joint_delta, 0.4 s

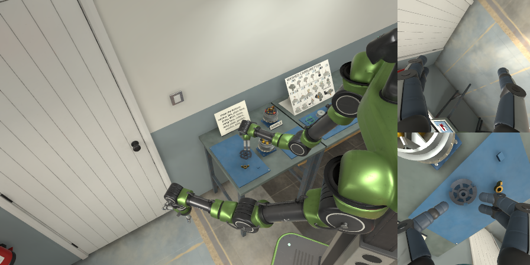R joints 17 17 67 -33 -68 -115, 549 -413 922, -6 7 -100, -28 96 8, 52, tips 0 -35 134, 12 34 135, -12 33 135. L joints 0 37 51 0 -99 0, 727 221 1018, 48 0 -88, -88 0 -48, 126, tips 0 75 145, 12 -74 147, -12 -74 147. Torso joints 833. Base. Camera 211 614 2184, 40 -58 -71, -89 -43 -15

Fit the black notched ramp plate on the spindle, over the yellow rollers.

R494521387484625519481t500510494i500491494m500491495 L500500501500500500500 B500500500
